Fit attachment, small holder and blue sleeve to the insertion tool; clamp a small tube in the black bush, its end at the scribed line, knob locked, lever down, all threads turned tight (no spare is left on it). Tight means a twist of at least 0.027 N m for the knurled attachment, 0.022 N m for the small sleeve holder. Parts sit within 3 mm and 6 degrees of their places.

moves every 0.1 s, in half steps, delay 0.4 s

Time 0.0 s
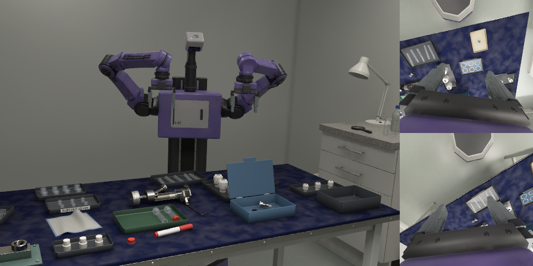C512 R453576737500600500600500505094e385532784 L547576728500600500600500506094e592536797

hold
R500496500 L500496500
R500484500e500484500 L500484500e500484500
R500468500e500468500 L500468500e500468500
R500450500e500450500 L500450500e500450500
R500436503e502442501 L499436502e497440500
R499432502e502440501 L499432502e496438502
R500432500e503440503 L500432500e496438502
R500438500e502442501 L500438500e499442502
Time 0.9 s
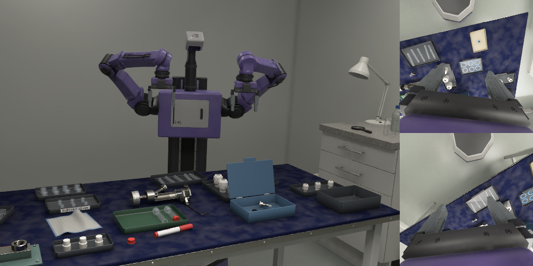C512 R453573737500600500600500505094e385528784 L547573727500600500600500506094e592532797

R500444500e500442500 L500444500e500444500
R500444500e500444500 L500446500e500444500
R500446500e500444500 L500446500e500444500
R500446500e500444500 L500444500e500444500
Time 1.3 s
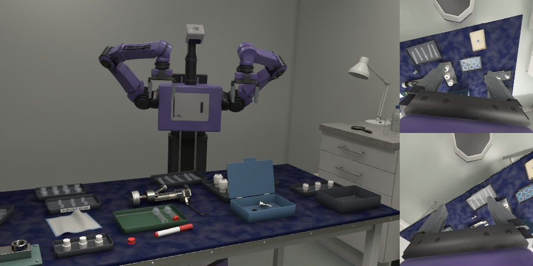C512 R453562737500600500600500505094e385519784 L547562728500600500600500506094e591522797

R500446500e500444500 L500444500e503446500
R500452500e497446497 L500452500e504448498
R500466500e495458496 L500466500e507460498
Le506476500
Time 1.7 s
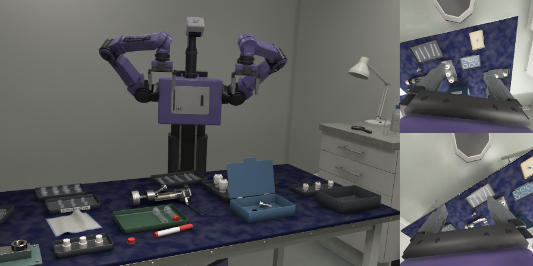C512 R453553737500600500600500505094e385510784 L547553728500600500600500506094e591513797

R500494500 L500494500
hold
hold
B501500498
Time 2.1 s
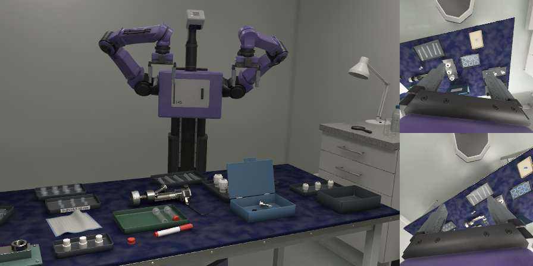C512 R453546737500600500600500505094e385502784 L547546728500600500600500506094e592506797

B505500493
B512500483
B520500472
B527499461
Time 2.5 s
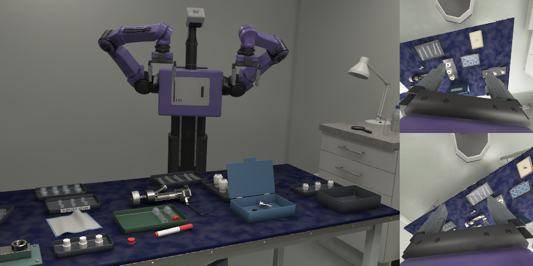C512 R453546737500600500600500505094e385502784 L547546728500600500600500506094e592506797

L497502492 B533499452
R495502496 B539498444
L496500499 B544497437
B549497429
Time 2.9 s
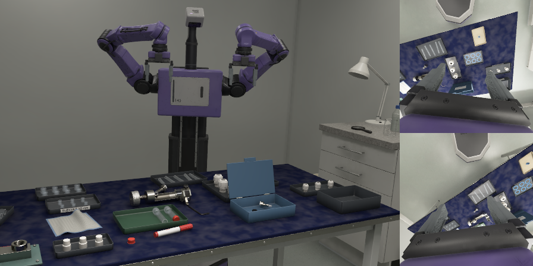C512 R447546733500600500600500499094e381502783 L540546717500600500600500499094e589506783

R496500499 B553496425
B557496421
L497500497 B560495415
B561495413
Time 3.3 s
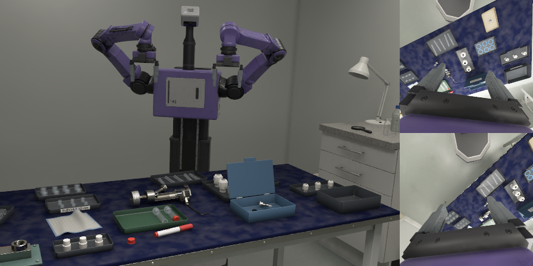C512 R429546723500600500598500482094e373502785 L518546692500600500598500482094e578506749

B562495411
R497500503 B562495412
L497498503 B562495413
B561495414
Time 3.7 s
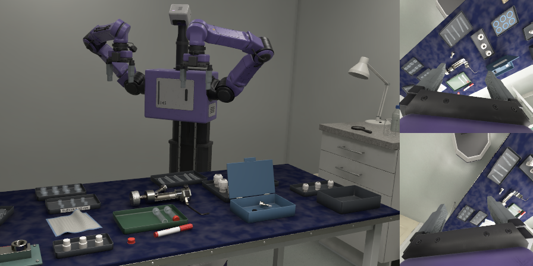C512 R403546715500600500591500460094e362502788 L482546664500600500592500460094e553506706

B558495418
B555495422
B551496428
B547496436
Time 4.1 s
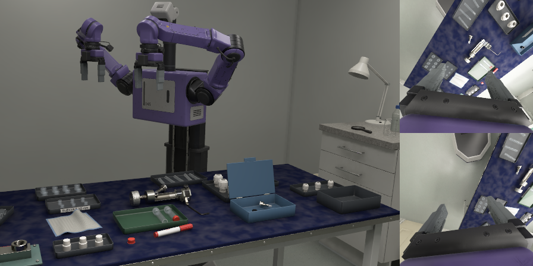C512 R373546714500600500579500439094e352502795 L438546645500600500579500439094e517506669

B541497444
L504498501 B535498451
B528498461
R504498501 L507498501 B522498469
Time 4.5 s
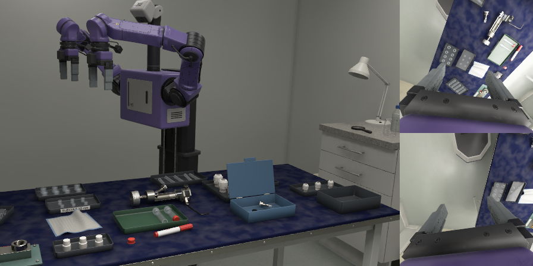C512 R349546719500600500565500424094e345502802 L398546638500600500565500424094e481506644

B515499479
B508499489
R505498497 L506498500 B503499498
B501499504
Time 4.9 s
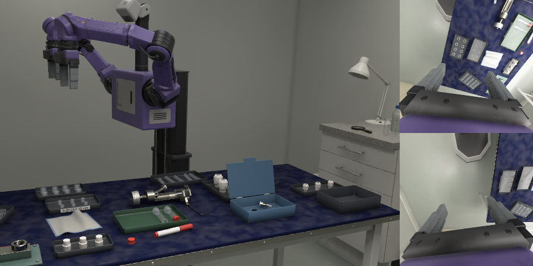C512 R335546723500600500555500417094e341502807 L374546638500600500555500417094e457506634

B502499512
R500500500 B503499520
L498502499 B505499528
L500502497 B506499537
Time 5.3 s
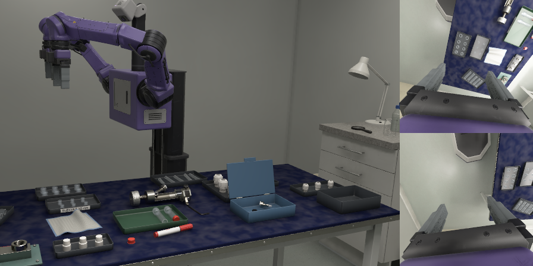C512 R334546723500600500554500416094e340502806 L372546637500600500555500416094e455506632

R500500497 B507499544
R503500497 L504500498 B508499552
B509499558
B510500564
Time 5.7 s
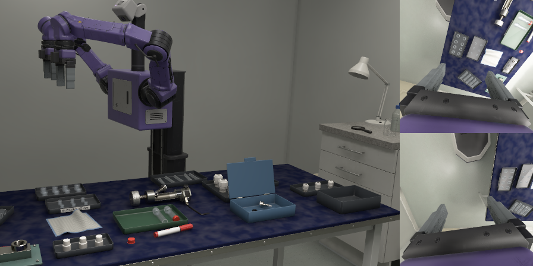C512 R334546715500600500560500420094e335502798 L378546632500600500560500420094e461506633

L501500498 B511500570
B512500576
B513500581
B513500586
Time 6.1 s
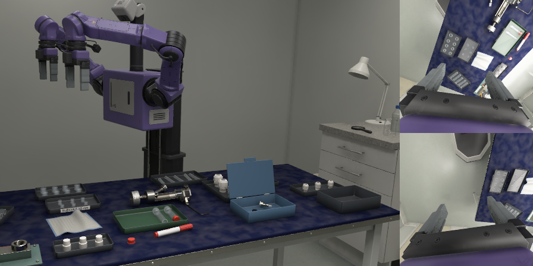C512 R338546698500600500571500429094e326502781 L394546623500600500571500430094e475506636

B514500590
R501500498 B514500594
B515501596
B515501599
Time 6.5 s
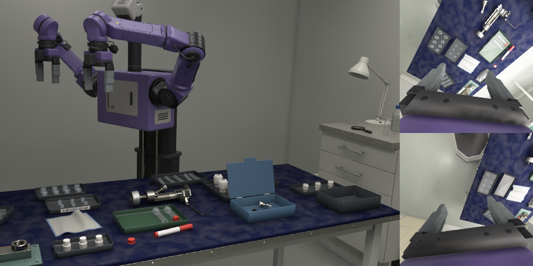C512 R346546676500600500584500445094e318502755 L416546614500600500584500446094e494506643

L503500500 B516501600
B516501600
R502498501 B516501600
B516501600
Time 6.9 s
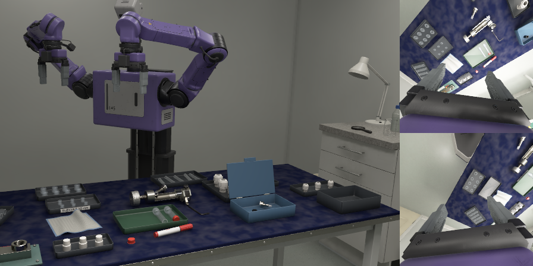C512 R362546653500600500594500467094e316502722 L445546609500600500595500468094e513506657

B515501598
B515501596
B515501593
B515501589
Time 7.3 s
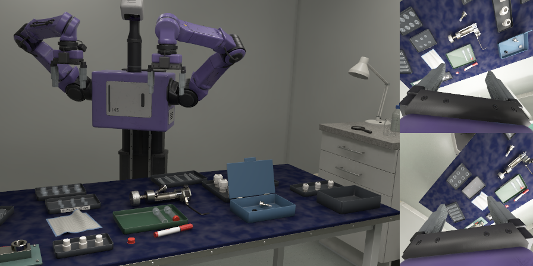C512 R384546633500600500600500492094e322502689 L476546612500600500600500493094e530506675

B514501586
B513500581
R499500502 L499498502 B512500576
B511500570
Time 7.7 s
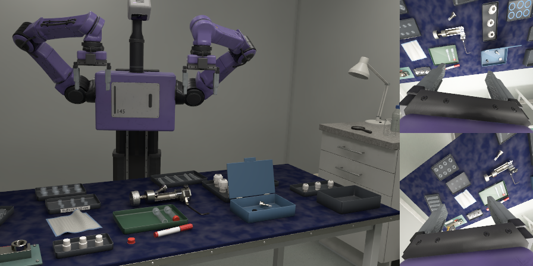C512 R409546621500600500599500516094e336502659 L504546622500600500599500517094e540506696

L497498500 B510500565
B509500558
R497500500 B508500551
B507500543
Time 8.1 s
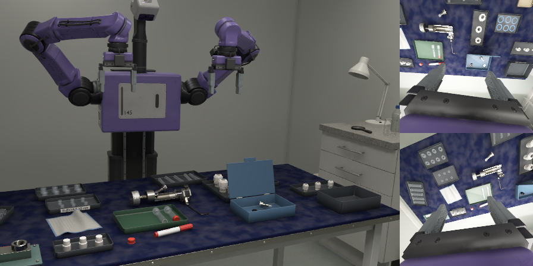C512 R432546615500600500593500536094e352502638 L524546636500600500593500536094e545506716

L497500500 B506500535
B505500528
B504500520
L498500499 B503500512
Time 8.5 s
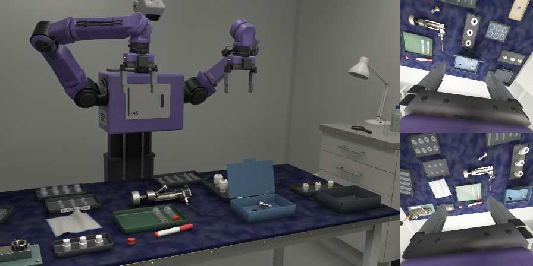C512 R448546614500600500587500549094e365502626 L536546647500600500587500549094e546506729

R497500500
hold
L498500499
hold
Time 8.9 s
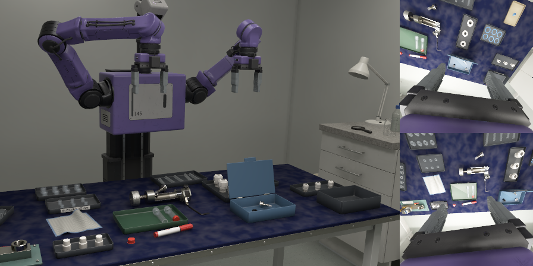C512 R455546614500600500584500554094e372502620 L541546653500600500584500554094e546506735

hold
hold
hold
hold
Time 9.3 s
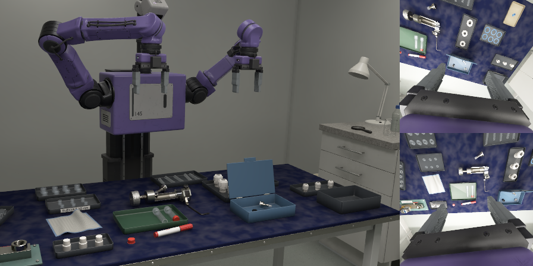C512 R455546614500600500584500554094e372502620 L541546652500600500584500555094e546506735

hold
L503498497500502500500
L509498487498508499500
L520494467497518495500
L535492443495532490500e508514454
L551492420493546486500e512524431
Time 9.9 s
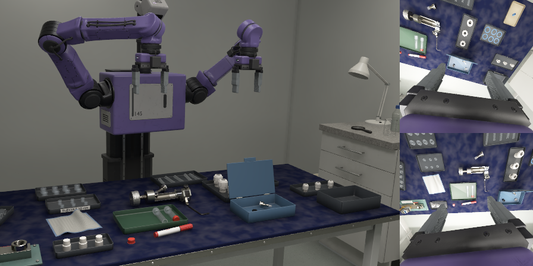C512 R455546614500600500584500554094e372502620 L541546652500600500584500554094e546506735

L562498400492558485500e515536415
L574508387492566485500e515548402
L582524383495572488500e512562394
L588544386498572490500e510578390
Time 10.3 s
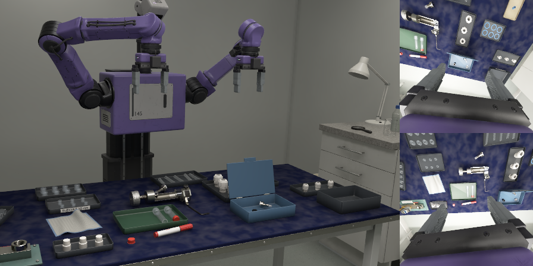C512 R455546614500600500584500554094e372502620 L544545647503600498589498545094e546507728

L589570397501572493500e509590392
L588596412505566497500e504598400
L583618434509560502500e501602413
L575630456512552505500e496600425
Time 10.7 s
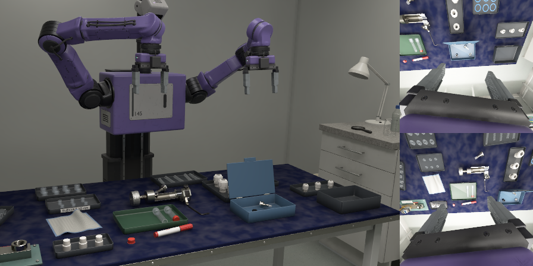C512 R455546614500600500584500554094e372502620 L556546630508599493599493511094e548516712

L561630476512544508500e494592442
L548616491512534508500e492576457
L531590500509524508500e495556472
L519556503506514505500
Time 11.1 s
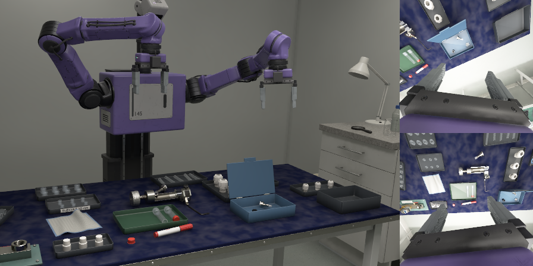C512 R455546614500600500584500554094e372502620 L569561616506600494596493475094e548531697

L507528504
hold
hold
hold
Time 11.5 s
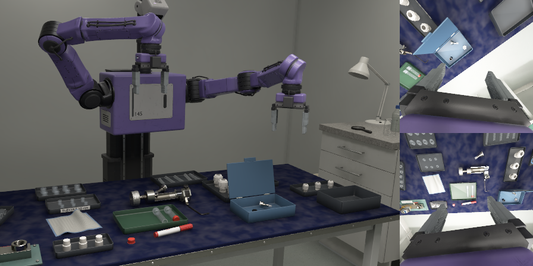C512 R455546614500600500584500554094e372502620 L577578614500600499590499457094e547542691

hold
hold
R501504496497502500500
R503510484492504501500
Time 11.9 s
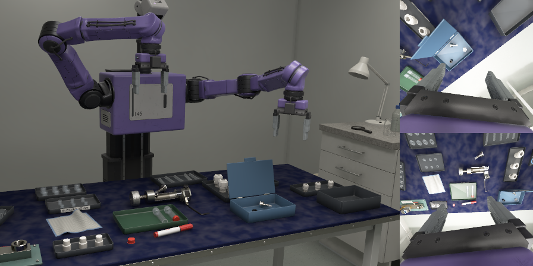C512 R455546614500600500584500554094e372502620 L577581614500600500590500455094e547542691

R505520470486508501500
R508530454479512500500e508508488
R511540438472518499500e510514482
R514548425464520498500e511518478
R519552413459522496500e514520478
R523556406453522494500e517522475
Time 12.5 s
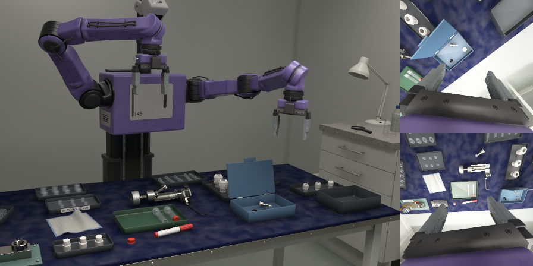C512 R455548611499600495585503552094e373502620 L577581614500600500590500455094e547542691

R529556399447520488500e518524473 L500500500
R537556395442518482500e519528472
R548552399440514475500e519532469
R560550406438508468500e520538467
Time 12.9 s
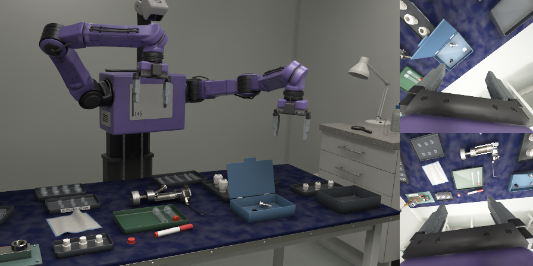C512 R458555599499597477591511541094e375506616 L577581614500600500590500455094e547542691

R572546419439500461500e522542466
R586542440441490452500e522546466
R604532465447478442500e520550464
R629512497455462430500e514554465
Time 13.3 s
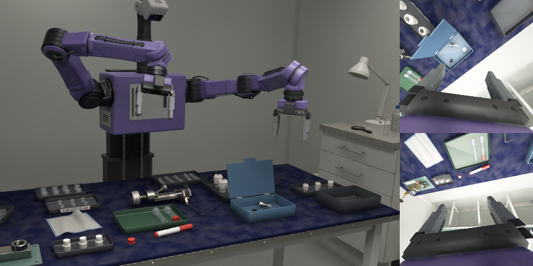C512 R463564583503586449595513528094e378510611 L577581614500600500590500455094e547542691

R653478534464442416500e505558467
R664436573475424410500e492558472
R655402605483410412500e478556476
R629382632488402421500e472552481
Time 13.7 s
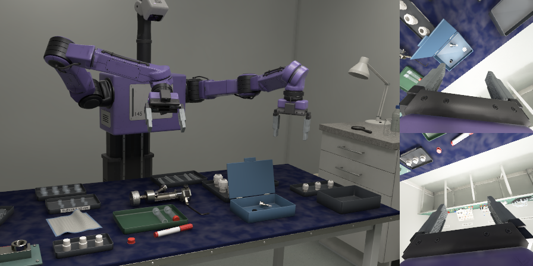C512 R477571573526562426595497530094e382518606 L577581614500600500590500455094e547542691

R595384647492400435500e467552483
R559402659492400451500e465550486
R526428660491402468500e465550488
R499460652486408485500e461548490
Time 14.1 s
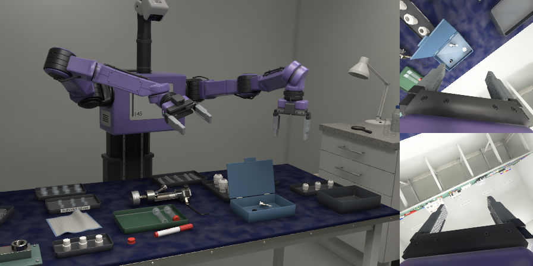C512 R502562583574528439567464565094e381526602 L577581614500600500590500455094e547542691

R478492636482416500500e462550491
R460524614477426515500
R450550589474438528500e464546496
R444572560470452538500e467540498
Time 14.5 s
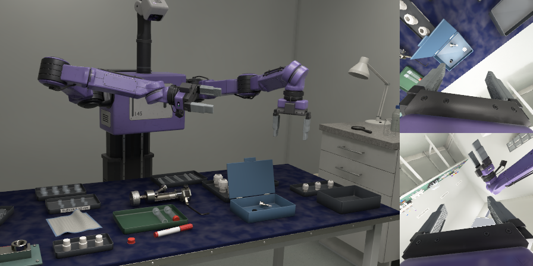C512 R513546608599502486513456589094e376533600 L577581614500600500590500455094e547542691

R440586530468466544500e470534501
R439594500465478547500e472532502
R439594476465490547500e470530504
R441590455465498547500e473528503
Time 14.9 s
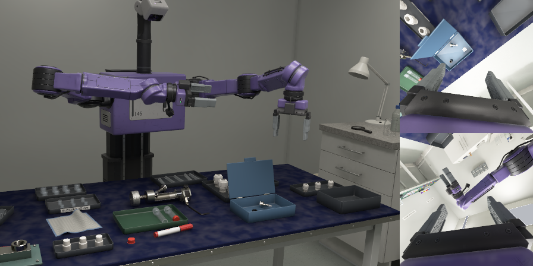C512 R507549626596510525479466592094e370540600 L577581614500600500590500455094e547542691

R445584442467508545500e478520505
R448572434468512541500e480516504
R454560431470516535500e483514504
R457548434474518530500e486512504
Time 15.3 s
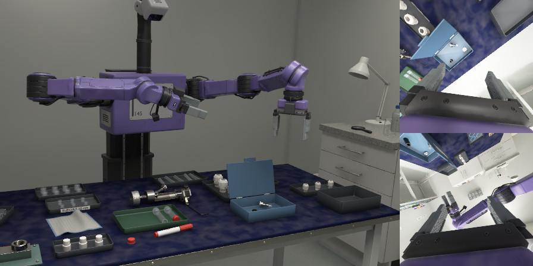C512 R497564627587538532475478594094e366545600 L577581614500600500590500455094e547542691

R463538439478518526500e487512502
R468528449482516518500e489508504
R476520461485512514500e493506502
R485512474491508508500 L500500500
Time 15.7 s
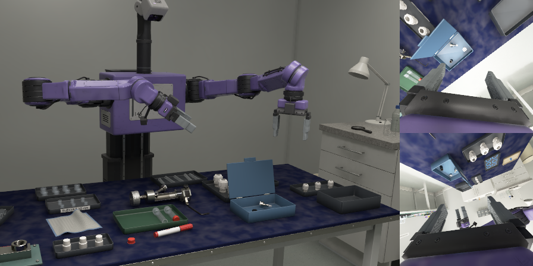C512 R489576616577561519484490598094e363547601 L577581614500600500590500455094e547542691

hold
hold
hold
hold
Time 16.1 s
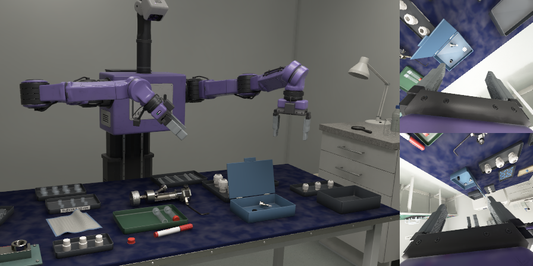C512 R484580608572570506493499600094e361549601 L577581614500600500590500455094e547542691

R512508508 L500518500500498500500
R525520517500500500460 L500540500500496500460
R547540528500500500460 L502578501500490500460
R565554538499500502460 L502608501500486500460e520552517
R577564545500500500483 L502630501500482500460e518562513
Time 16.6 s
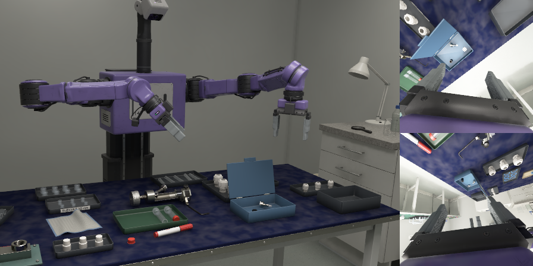C512 R484581607571571504495500600094e361549601 L577581614500600500590500455094e547542691

R580566548 L500638500500482500465e514566512
R570558542 L500640500500480500500e505564507
R554544533 L500640500498480499500
R531528519 L499640502498480499500
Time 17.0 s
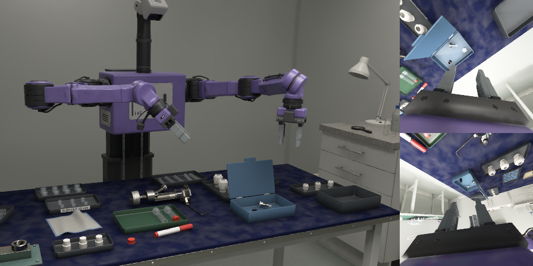C512 R491587611570571504495500600037e371550598 L577593614500600500592500460033e550549693

L500634500498482499500
R505504504 L499614502500486500500
L500586500500488500500
L500550500
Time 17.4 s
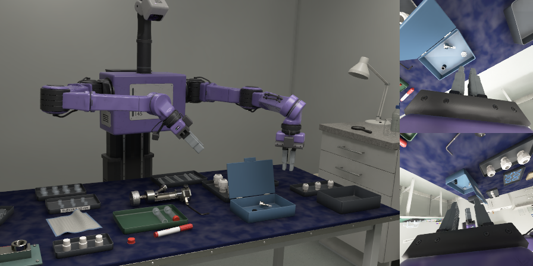C512 R502596618571571504494500600037e382552596 L577615614500600500596500470013e550559693

L500524500
hold
hold
hold
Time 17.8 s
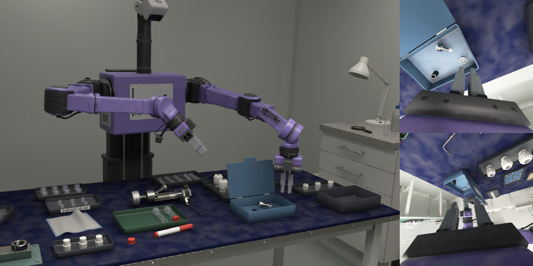C512 R503597618571571504495500600037e383553596 L577633614500600500598500478013e548565691

L496514499
L490530499
L486550498e490528499
L484560500
